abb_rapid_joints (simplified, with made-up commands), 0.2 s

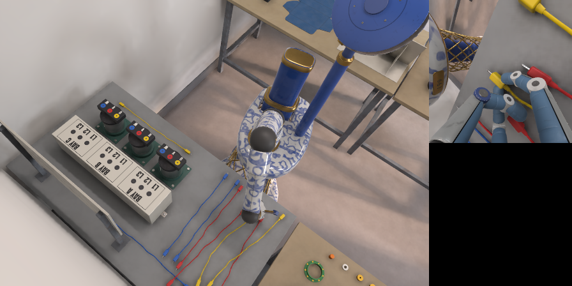R joints 2 42 15 111 3 57 22, 362 102 18, -50 12 -85, 83 -21 -52, 19, tips 0 28 100, 12 3 144, -12 3 144. Torso joints 511. Base. Camera 934 -1 1488, -47 -13 -87, -41 91 8
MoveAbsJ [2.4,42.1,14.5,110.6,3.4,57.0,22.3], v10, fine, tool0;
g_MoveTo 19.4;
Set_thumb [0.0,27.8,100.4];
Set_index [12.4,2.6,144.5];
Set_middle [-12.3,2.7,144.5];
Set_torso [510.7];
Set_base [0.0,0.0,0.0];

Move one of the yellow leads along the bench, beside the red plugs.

MoveAbsJ [2.5,42.0,14.6,111.0,3.5,56.7,22.3], v10, fine, tool0;
g_MoveTo 4.4;
Set_thumb [0.0,27.9,100.3];
Set_index [-0.6,1.8,138.3];
Set_middle [0.6,1.9,138.3];
Set_base [0.1,0.0,0.0];
